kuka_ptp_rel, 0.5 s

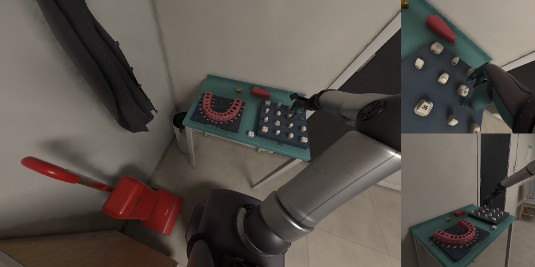R joints 25 36 12 86 10 24 -26, 655 -130 858, 0 0 -100, 100 1 0, 25, tips 15 19 124, 15 75 125, 6 43 75, -10 40 66, -21 39 60. Torso joints 543. Base. Camera 9 177 1416, 52 19 -83, 34 -94 0

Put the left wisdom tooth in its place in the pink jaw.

PTP_REL {A1 -0.02, A2 0.26, A3 -0.07, A4 0.17, A5 0.02, A6 -0.58, A7 0.01}
GRIP(19.9)
SET_thumb({thumb_x -0.1, thumb_y 6.2, thumb_z 0.0})
SET_index({index_x 0.1, index_y -5.0, index_z 0.0})
